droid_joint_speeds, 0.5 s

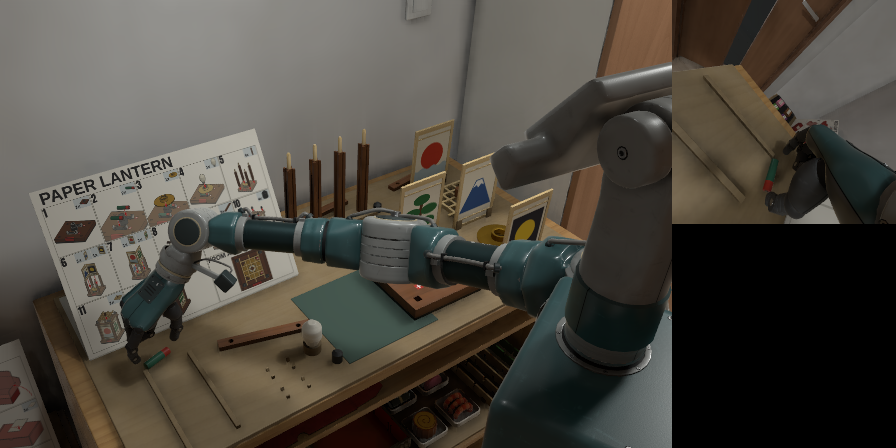R joints 69 15 -63 40 90 -63 -67, 717 -41 49, 13 -3 -99, 22 98 0, 39, tips 15 10 124, 15 84 125, 6 43 74, -10 40 66, -21 39 59. Torso joints 640. Base. Camera 28 486 881, 43 -69 -58, -85 -53 0

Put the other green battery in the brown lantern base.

[-0.02, -0.03, 0.01, -0.07, 0.00, 0.02, -0.06, 0.60, 0.000, 0.000, 0.000, 0.000, 0.000, 0.000, 0.000, 0.000, 0.000, 0.000, 0.000, 0.000, 0.000, 0.000, 0.000, 0.000, 0.000, 0.000, 0.000]
